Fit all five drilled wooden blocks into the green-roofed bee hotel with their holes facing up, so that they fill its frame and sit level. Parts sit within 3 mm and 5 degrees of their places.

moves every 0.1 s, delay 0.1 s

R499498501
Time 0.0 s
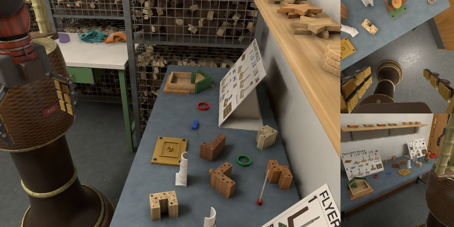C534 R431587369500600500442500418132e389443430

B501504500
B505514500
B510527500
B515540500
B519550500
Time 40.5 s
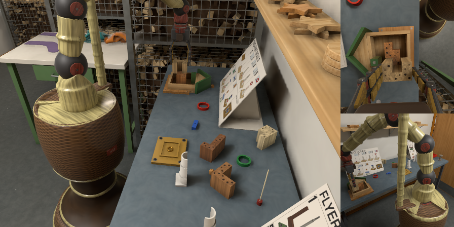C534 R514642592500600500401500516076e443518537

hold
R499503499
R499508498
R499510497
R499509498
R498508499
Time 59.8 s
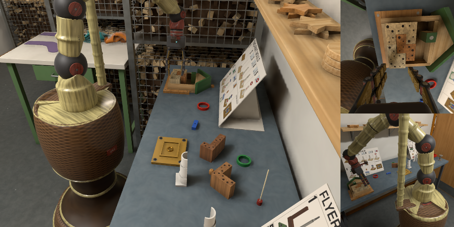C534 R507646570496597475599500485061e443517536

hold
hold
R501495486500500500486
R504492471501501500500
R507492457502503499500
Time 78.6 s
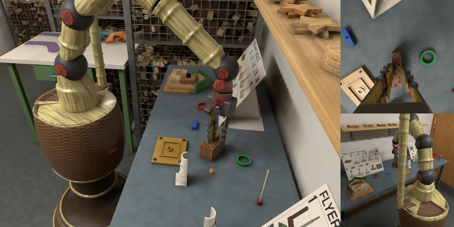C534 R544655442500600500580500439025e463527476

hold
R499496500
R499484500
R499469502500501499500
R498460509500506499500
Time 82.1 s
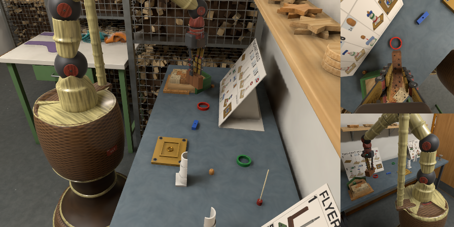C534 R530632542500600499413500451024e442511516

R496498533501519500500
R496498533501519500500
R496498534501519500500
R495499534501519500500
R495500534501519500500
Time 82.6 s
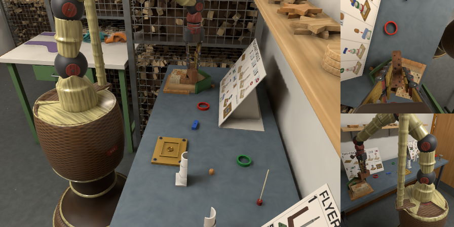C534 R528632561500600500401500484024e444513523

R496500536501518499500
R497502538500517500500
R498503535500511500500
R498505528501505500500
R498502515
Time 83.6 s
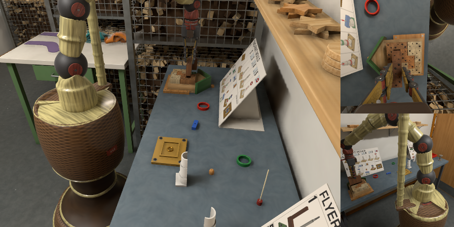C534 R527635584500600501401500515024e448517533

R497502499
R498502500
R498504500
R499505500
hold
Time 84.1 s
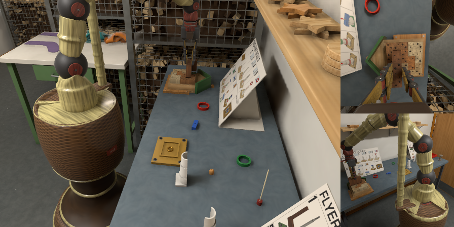C534 R526637584500600501401500514024e448518533

hold
hold
R498498499
R498499499
R498503499
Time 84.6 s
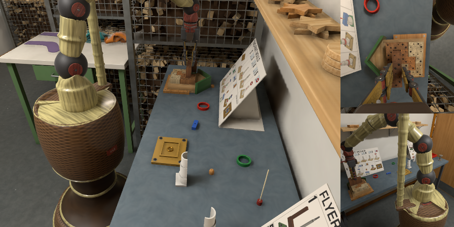C534 R526639584500600501401500514024e448518534

R498507499
R497509499
R498509499
R498508499
R499509499
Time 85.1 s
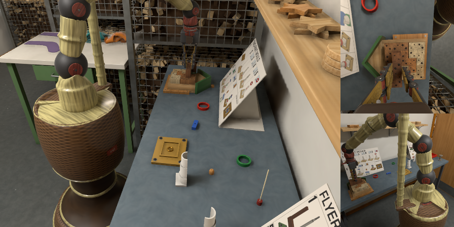C534 R526643583500600501401500514024e449519534

R499511500
R499513500
R499510501
R499505500
R499502500
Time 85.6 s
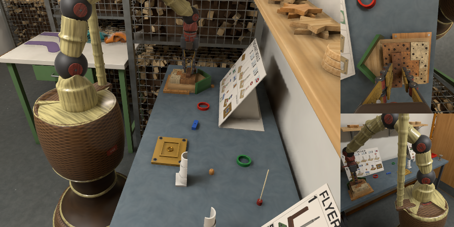C534 R526650583500600501401500514024e452522536

R498501499
R499500500
hold
R499498500
hold
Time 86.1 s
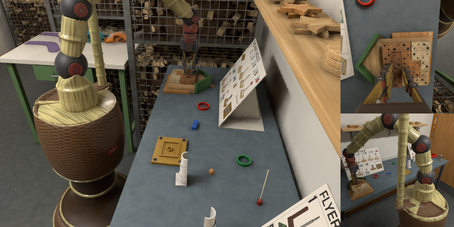C534 R526651583500600501401500514024e452522536

R498498499500501500540
hold
R499498500
hold
hold
hold
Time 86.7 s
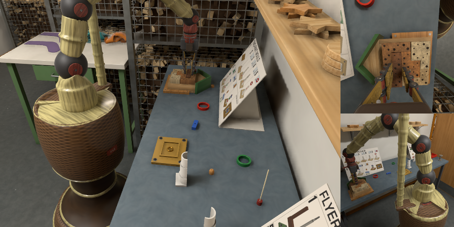C534 R526651583500600501401500515027e452522536

hold
hold
hold
hold
R498496500
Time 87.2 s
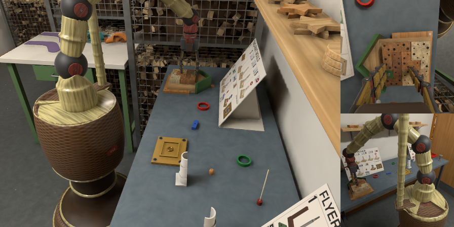C534 R526651583500600501401500515065e452522536

R499484500
R499469500
R500454501
R500447502
R498443501
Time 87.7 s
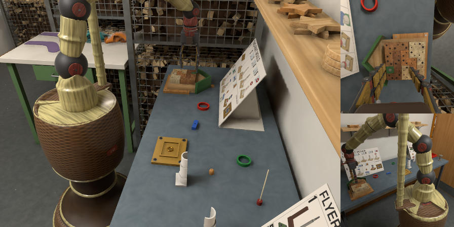C534 R526640584501600501401500515064e448518534

R491446497
R478457488
R467472481499500501500
R468494481
R477509486
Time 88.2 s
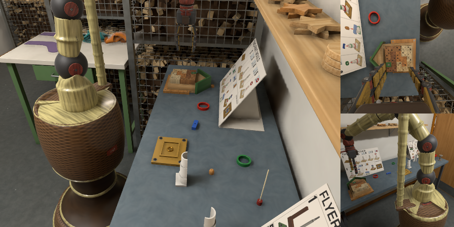C534 R519617579501600501401501515064e435509526

R489512493
hold
hold
hold
R497498499
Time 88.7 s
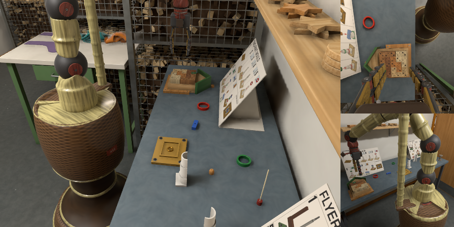C534 R513620576500600500401500515064e432508524

hold
hold
R498499500
hold
hold
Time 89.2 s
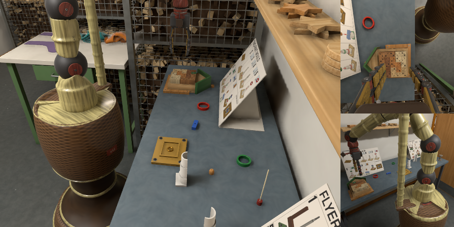C534 R513620576500600500401500515064e432508524

hold
hold
hold
hold
hold
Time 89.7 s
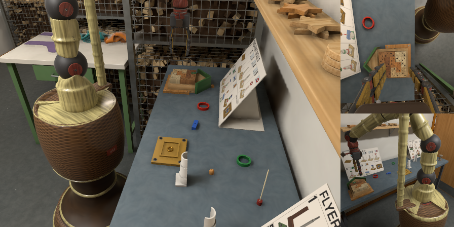C534 R513620576500600500401500515064e432508524

hold
hold
hold
hold
hold
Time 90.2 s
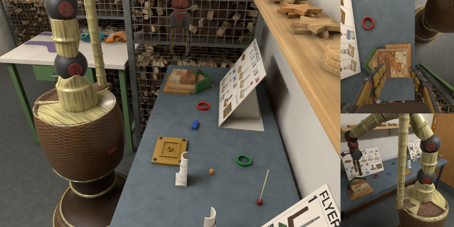C534 R513620576500600500401500515064e432508524

done
